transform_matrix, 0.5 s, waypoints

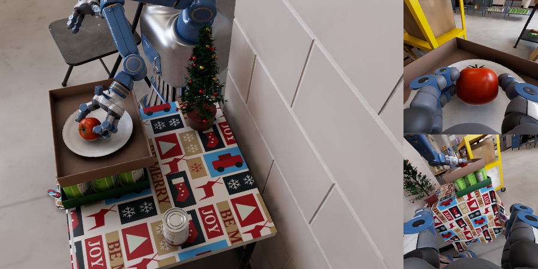R 399 -104 152, 34 92 -18, 83 -38 -40, 115, tips 0 -72 116, 15 70 117, -15 70 117. L 571 461 190, 83 37 -42, 40 -91 1, 61, tips 0 54 116, 16 -26 116, -15 -35 118. Camera 677 1231 1081, -33 -52 -79, -86 50 3
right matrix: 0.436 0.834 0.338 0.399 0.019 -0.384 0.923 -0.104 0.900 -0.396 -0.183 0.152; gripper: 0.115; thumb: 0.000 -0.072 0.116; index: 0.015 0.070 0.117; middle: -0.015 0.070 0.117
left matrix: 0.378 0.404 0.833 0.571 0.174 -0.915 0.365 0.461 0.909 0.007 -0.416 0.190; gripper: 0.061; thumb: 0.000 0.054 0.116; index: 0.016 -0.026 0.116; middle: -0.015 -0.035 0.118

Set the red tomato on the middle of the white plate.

left matrix: 0.385 0.404 0.830 0.550 0.175 -0.915 0.364 0.449 0.906 0.005 -0.423 0.179; gripper: 0.047; thumb: 0.000 0.049 0.116; index: 0.015 -0.025 0.116; middle: -0.015 -0.029 0.116
